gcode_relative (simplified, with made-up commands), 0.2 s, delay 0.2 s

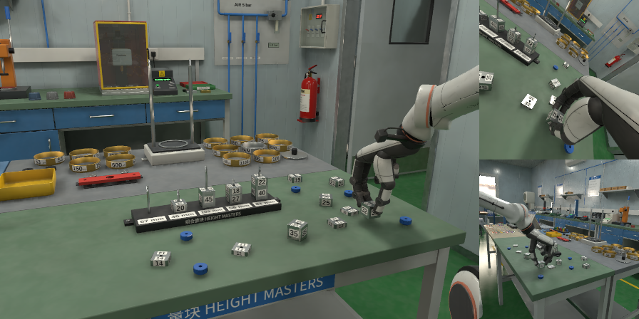R 478 -114 834, 0 0 -100, 100 -5 0, 29, tips 21 41 176, 34 91 178, 9 91 178, -14 58 85, -30 58 76. Base. Camera -243 532 1219, 89 -36 -29, -38 -93 1

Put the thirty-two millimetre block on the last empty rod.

G91 G1 X13.2 Y33.0 Z30.2 A0.0 B0.0 C0.0 S14.3
M100 (thumb) -0.8 -2.1 1.0
M100 (index) -0.1 1.2 1.0
M100 (middle) 0.6 1.1 0.0
M100 (ring) 0.2 1.5 -0.5
M100 (little) -0.1 0.3 -1.1
